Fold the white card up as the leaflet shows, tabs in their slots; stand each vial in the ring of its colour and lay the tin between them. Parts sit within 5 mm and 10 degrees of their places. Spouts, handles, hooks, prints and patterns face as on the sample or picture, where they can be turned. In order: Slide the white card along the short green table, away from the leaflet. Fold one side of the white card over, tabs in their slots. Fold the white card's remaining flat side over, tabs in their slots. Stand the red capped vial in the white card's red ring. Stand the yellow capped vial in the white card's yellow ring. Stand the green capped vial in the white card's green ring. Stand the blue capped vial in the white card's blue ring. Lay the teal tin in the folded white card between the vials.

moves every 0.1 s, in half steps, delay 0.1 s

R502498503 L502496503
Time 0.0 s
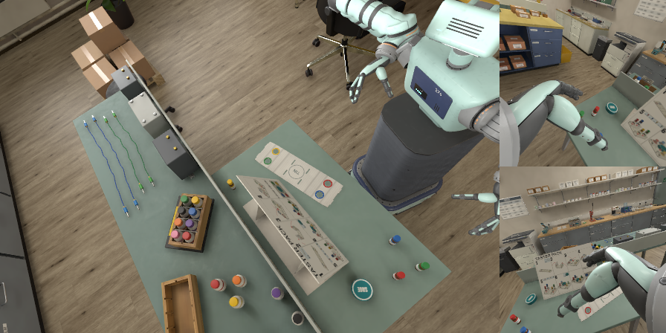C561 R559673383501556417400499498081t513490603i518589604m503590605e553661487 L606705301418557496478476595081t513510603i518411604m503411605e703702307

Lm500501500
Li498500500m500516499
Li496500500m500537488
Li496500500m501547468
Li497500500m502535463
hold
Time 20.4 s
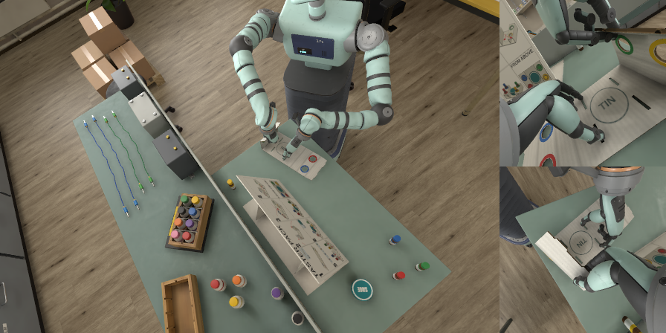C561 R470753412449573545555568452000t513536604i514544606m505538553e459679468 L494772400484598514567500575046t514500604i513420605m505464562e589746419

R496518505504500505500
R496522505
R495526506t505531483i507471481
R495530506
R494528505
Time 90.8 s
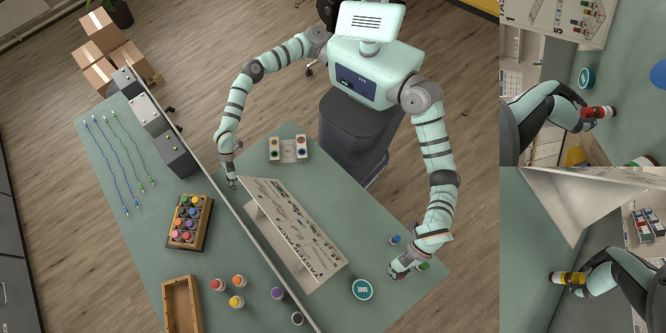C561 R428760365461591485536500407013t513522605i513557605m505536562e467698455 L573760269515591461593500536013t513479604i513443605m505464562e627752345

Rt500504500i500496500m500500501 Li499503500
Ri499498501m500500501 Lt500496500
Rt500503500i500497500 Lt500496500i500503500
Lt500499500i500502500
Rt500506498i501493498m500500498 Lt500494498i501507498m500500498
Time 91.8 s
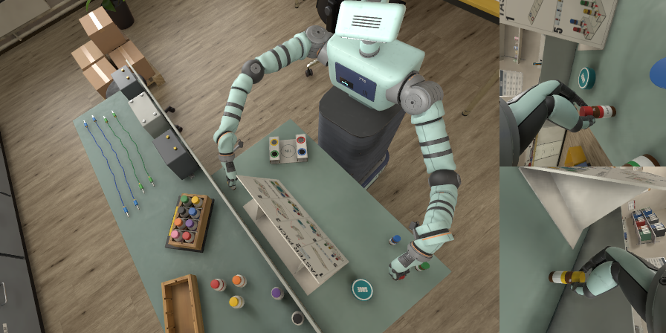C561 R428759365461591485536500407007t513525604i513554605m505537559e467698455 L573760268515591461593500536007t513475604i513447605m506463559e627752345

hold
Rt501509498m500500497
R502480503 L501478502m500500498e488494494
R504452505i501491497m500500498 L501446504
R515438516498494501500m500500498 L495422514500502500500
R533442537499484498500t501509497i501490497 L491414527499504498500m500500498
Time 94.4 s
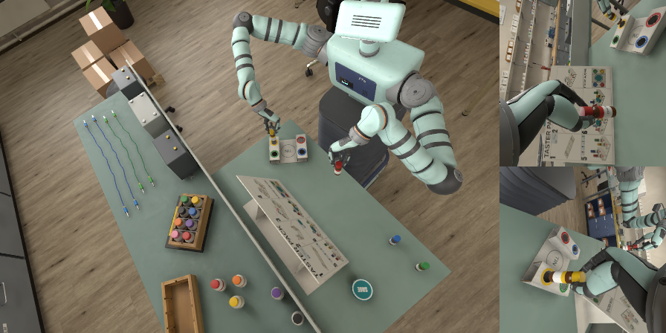C561 R477746413483591461591499460007t513526604i513553605m505538552e462682506 L533717356496590457599499489008t513475604i513447605m506462553e605714331

L457498598503518500500e408486517
L457502598503518500500e408488525
L458512597501516502500e410496531
L460524596501516502500t502488496e414510535
L462536592503514500500e419526539
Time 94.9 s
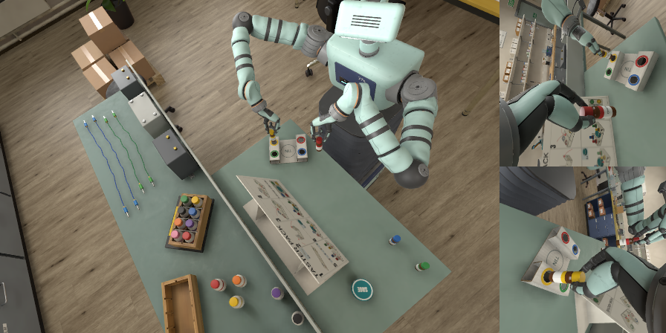C561 R477746413483591461591499460007t513526604i513553605m505538552e462682506 L520719382490590458597499475008t513475604i513447605m506462553e581708337

L464550585503514500500e427544543
L469562579501514502500e438562544
L472570572501512502500e450574546
L476572561501510502500
L482572549501508502500
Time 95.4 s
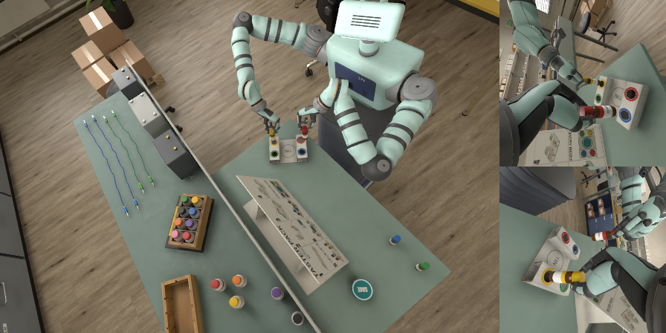C561 R477746413483591461591499460007t513526604i513553605m505538552e462682506 L510734404485590460593499464008t513474604i513446605m506462553e562719348

L490554533501506502500
L498524514
hold
hold
hold
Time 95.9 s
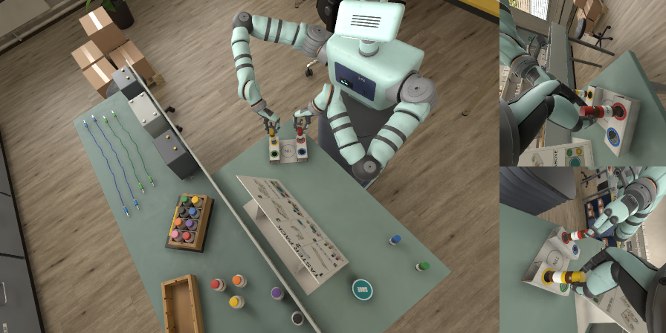C561 R477746413483591461591499460007t513526604i513553605m505538552e462682506 L507746411483590461592500460008t513474604i513446605m506462553e559730354

hold
hold
R503498498 L506498498
hold
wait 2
R505502496501500502500 L504504499502500503500
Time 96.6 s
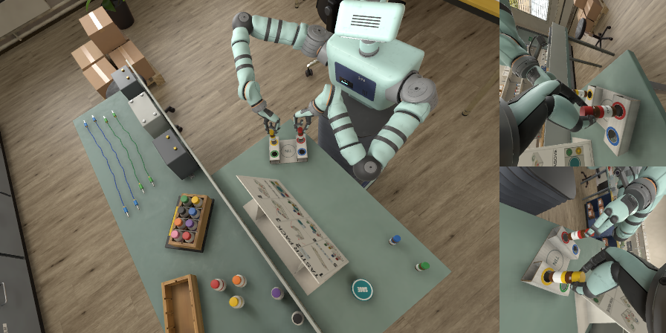C561 R477746412483591461591499460007t513526604i513553605m505538552e462682505 L507746411483590461592500460008t513474604i513446605m506462553e560730354

R506510495504500502500 L506512498504500505500e516536501
R505520496 L506520498
R503526498 L503528500
R503530500 L501532502498500501500
R502532503 L504532502
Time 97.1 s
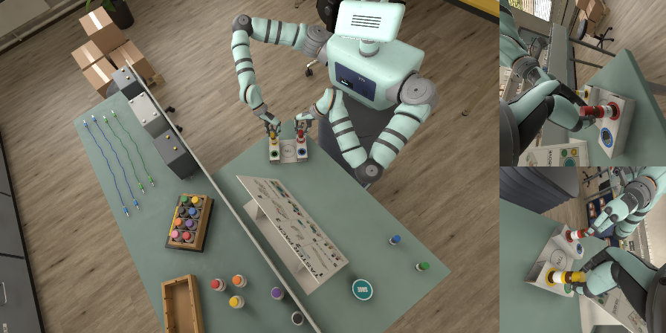C561 R478752411483591463591501460007t513526604i513553605m505538552e460684502 L508752411481591462592502460008t513474604i513446605m506462553e563739354

R503528500 L504526502
R503520500 L503520500
R503508500
L504500499
hold
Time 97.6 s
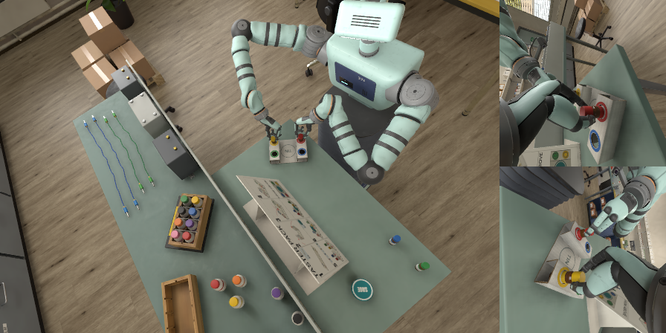C561 R477758412483591463591501460007t513526604i513553605m505538552e459686501 L508758411481590462592502460008t513474604i513446605m506462553e566743355

hold
R503500500t500510497i501491497 L503500500t500491498i501509497
Rt500503499i500497499 Lt500497499i500503499
Rt500499500i500501500 Lt500501500i500499500
Rt500499500i500501500 L503498500t500501500i500499500
Rt500498500i500501500 Lt500502500i500498500
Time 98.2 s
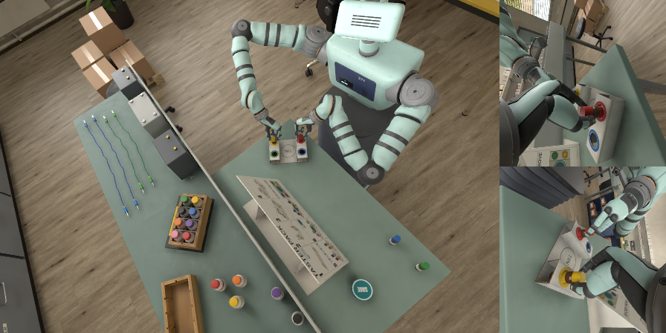C561 R477759412483591463591501460009t513525604i513555605m505538552e459686501 L508759411481590462592502460009t513476604i513445605m506462553e566743355

R503492500t500498500i500502500 L503490500t500502500i500498500
R499462506500504500500t500493500i500505500m500500502 L503460498t500506500i500494500m500500501
R492432513500510500500t500490500i500509500m500499505 L507428492t500509500i500491500m500501505
R475428537500528500500 L519410478500496500500t500508500m500502506
R456438558500546500500i500505500m500500505 L529404463500492500500m500501506e506420465
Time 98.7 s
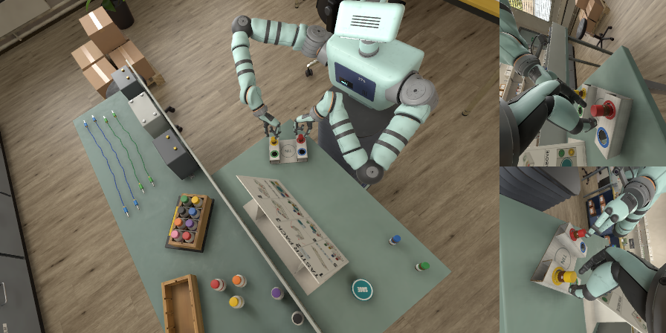C561 R476751413481591463590501456018t512518604i513560605m505537554e461683505 L508751410481590462591502460018t513482604i513439605m506463554e563736353

R448444567498554501500m500500505 L533404455500492500500m500500505
R446446571500556500500 L534408452500492500500
R445446570500556500500m500500503 L536412445499490498500
R445446570501556502500 L538418438499488498500t500501500e554434462
R445446570501556502500 L545432431500486500500e568456464
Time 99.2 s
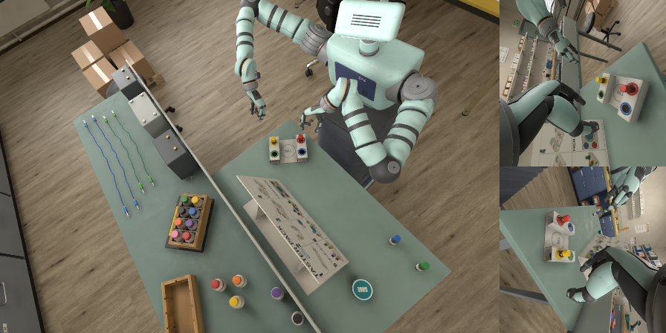C561 R461736432466591475558500419025t512514604i513565605m505537561e472679530 L516726397484590460594502467025t513486604i513435605m506464562e570712342

R442446569501558502500 L552446423500486497500e582470463
R442444569501558502500 L557462414500486497500e595488466
R442446569501558502500 L559478410499484498500e600508469
R442446566501556502500 L560490407499482498500e600522477
R446448564501552502500 L558498408499482498500
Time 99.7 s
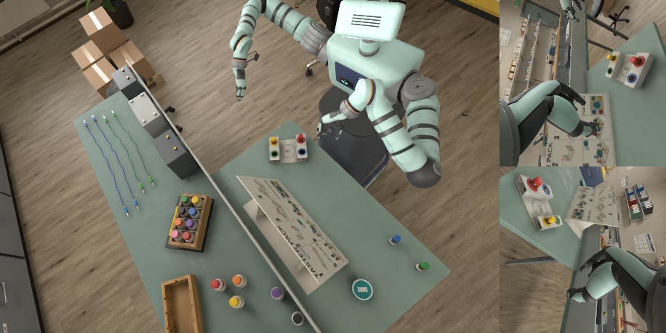C561 R444722452458591496507499400025t512513604i513565605m505537562e481688546 L531713376489591459598502479025t513487604i513435605m506464562e594706333

R457458553501542502500 L558500408499484498500
R467468540501532502500 L560498407499484498500e597532502
R476474531503526500500 L561498406499482498500e586536507
R481478525503520500500 L560500407499482498500e577536512
R490486513501510502500 L560502407499484498500e565536516
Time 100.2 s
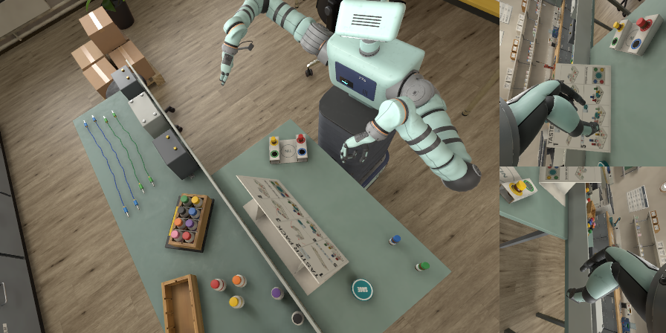C561 R433712466460591512471500404025t512513604i513565605m505537562e483689548 L547712350496591458600502494025t513487604i513435605m506464562e621714332

L560500407499482498500e555534516
L560500407498482497500e544536515
L560498407498482497500e531534514
L560500407499482498500
L560502407499482498500
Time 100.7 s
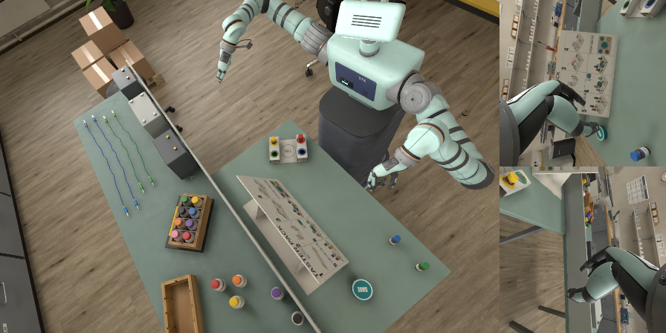C561 R431710467460591514467500406025t512513604i513565605m505537562e483689548 L563712325503591458600501509025t513487604i513435605m506464562e635724336

L559510410498484497500e507536510
L558520411498484497500e493544508
L556532412499482498500e487550510
L554546416499484498500e482556513
L552560426498486497500e475564517
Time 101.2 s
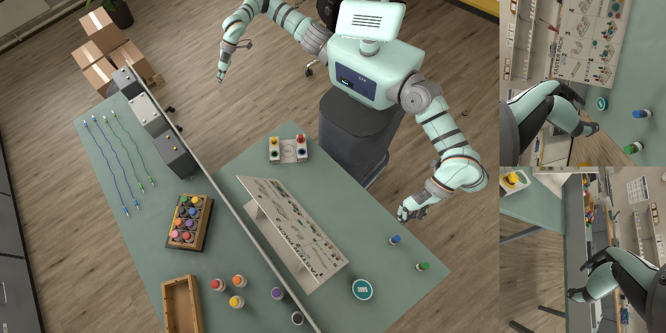C561 R432711467460591514467500406025t512513604i513565605m505537562e483689548 L578717300509591459597501524025t513487604i513435605m506464562e636734339

L548572434498486497500e469568519
L541578439499488498500e466566521
L536582442500488497500e465560524
L527584457e471554527
L518580474498496497500e480550530
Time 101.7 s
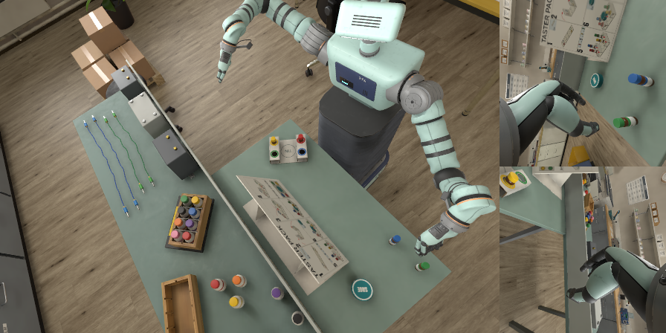C561 R432710467460591514467500406025t512513604i513565605m505537562e483689548 L590736281513591461594501534025t513487604i513435605m506464562e628751344

L510550490
L504516499
hold
hold
hold
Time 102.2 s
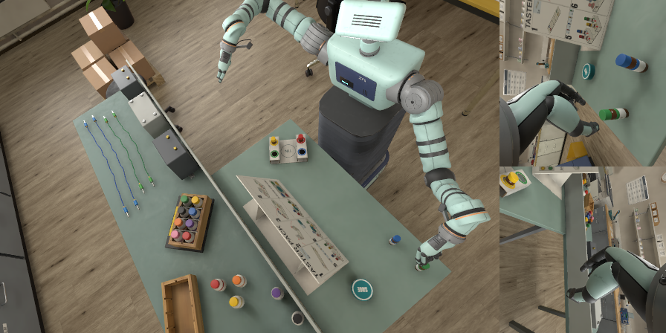C561 R432711467460591514467500406025t512513604i513565605m505537562e483689548 L592747278515590460593500536025t513487604i513435605m506464562e626758349

hold
hold
L500498503
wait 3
L503518498t500499500i500501500
L504540492t500494500i500506500
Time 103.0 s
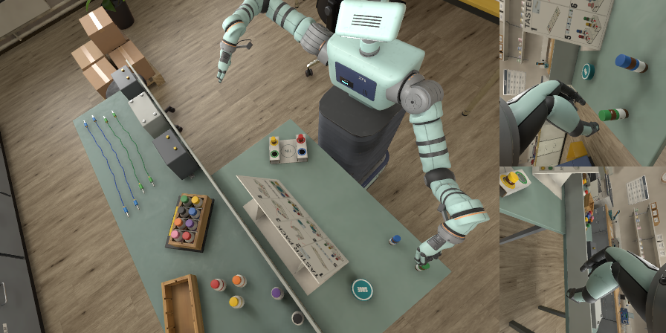C561 R432711467460591514467500406025t512513604i513565605m505537562e483689548 L592747278515590460593500536025t513487604i513435605m506464562e626758349

L506546491t500498500i500502500
L506544491t500497500i500503500e489522516
L504528495t500493499i501507499m500500499
L502512499t500496500i500505500m500500501
Lt500492500i500504500
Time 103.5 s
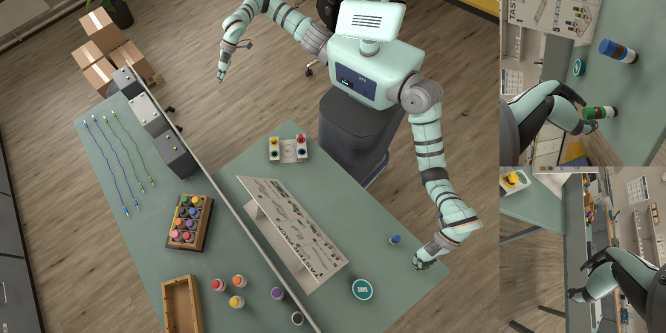C561 R432711467460591514467500406025t512513604i513565605m505537562e483689548 L593759275515591460593500536018t513482604i513440605m506464562e625763353

Lt500498501i500503501
Lt500497500i500504500
Lt500497500i500504500
Lt500497499i500504499
Lt500492498i501509497m500500498
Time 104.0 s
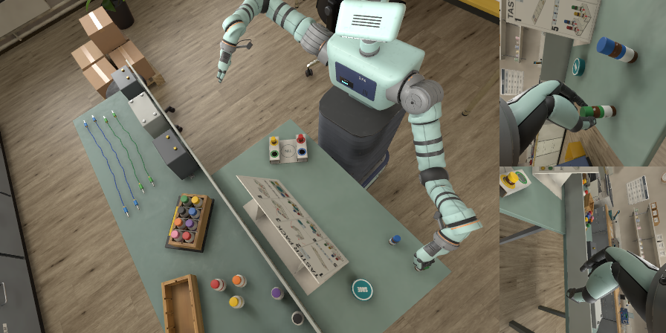C561 R432710467460591514467500406025t512513604i513565605m505537562e483689548 L593759275515590460593500536009t513477605i513446606m506464563e625763353

L501492502t501487496i502513495m500500497
L501464502t501487496i502513496
L496434505t501487496m500500497
L485422519500502500500
L469422536500504500500m500500497e495468474
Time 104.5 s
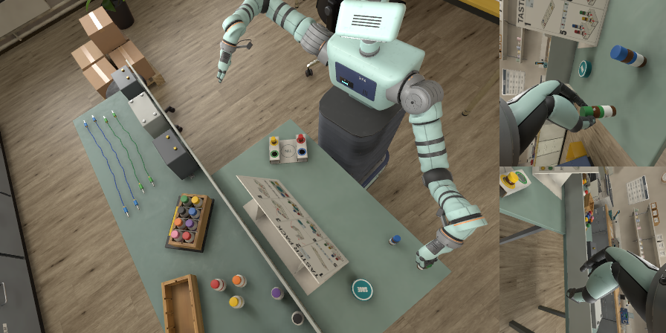C561 R432710467460591514467500406025t512513604i513565605m505537562e483689548 L592750276515590460593500536007t513475604i513447605m506463559e625760350

L454428552500506500500e493472478
L444436562501508502500e498472481
L439448569501510502500m500500497e502472483
L436458571501510502500e501472484
L433468574501510502500e496476485
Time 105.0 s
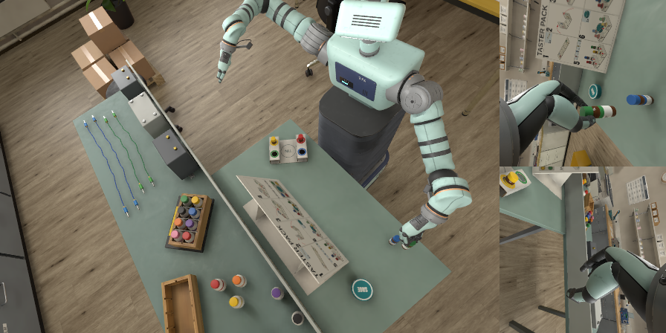C561 R432711467460591514467500406025t512513604i513565605m505537562e483689548 L577733292513590459596500530007t513475604i513447605m506463555e625751344

L431478578501510502500m500499498e492478486
L429488579501510502500e486482488
L430492576501510502500e479482489
L429496579501510502500e470482487
L429498579501510502500e462482486
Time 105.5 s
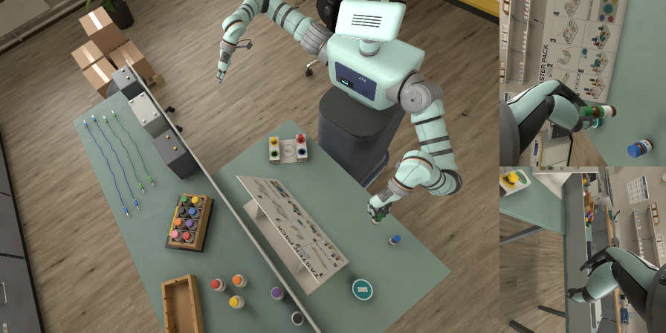C561 R432710467460591514467500406025t512513604i513565605m505537562e483689548 L558730312510590458598499521008t513475604i513447605m506462553e623745340

L429496579501512502500e455482487
L429496579501512502500e446480488
L429498579501510502500e440482490
L429498579502510503500e432482494
L429496579502512503500e426484498
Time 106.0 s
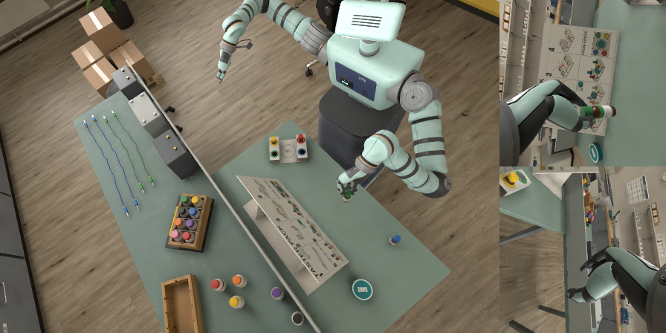C561 R431711467460591514467500406025t512513604i513565605m505537562e483689548 L538730334506590457599499513008t513475604i513447605m506462553e611739336

L429496579501512502500e418484505
L428496580501510502500e416486511
L428496580501510502500e413488518
L429496579501510502500e414490525
L429496579501510502500e413494531
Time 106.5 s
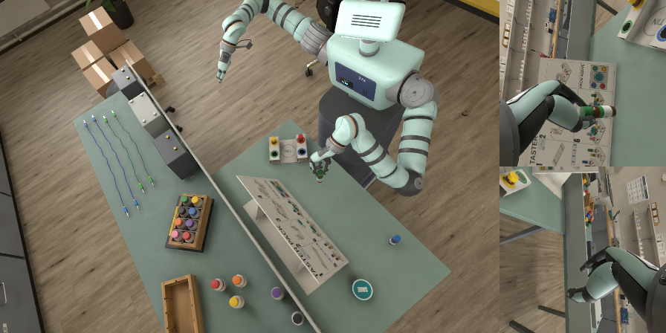C561 R431711467460591514467500406025t512513604i513565605m505537562e483689548 L517730355502590457600499503008t513475604i513447605m506462553e589733338

L431498580501512502500e415498540
L429500579501512502500e420502546
L429502579501510502500e423504554
L431506580501510502500e426510558
L432510579501512502500e434514562
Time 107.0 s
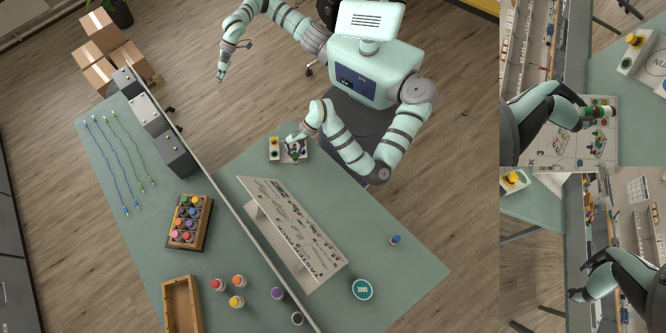C561 R431711467460591514467500406025t512513604i513565605m505537562e483689548 L497731376499590457600499495008t513475604i513447605m506462553e566730348

L433516576501512502500e441516565
L434524575501510502500
L439532572500510503500e460504550
L460550550e484506525
L481562525e502524509
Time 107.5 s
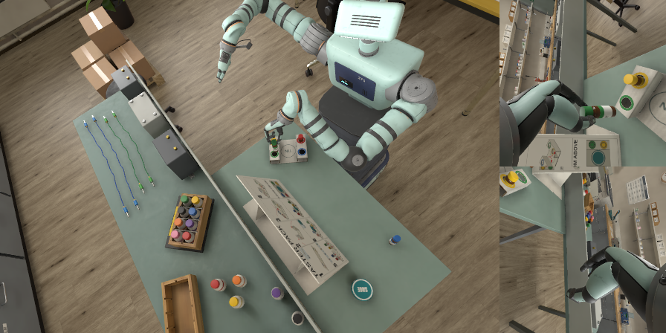C561 R431711467460591514467500406025t512513604i513565605m505537562e483689548 L478740396495590457599499486008t513475604i513447605m506462553e551732365

L494540509e506522505
L501512504501502502500
hold
hold
hold
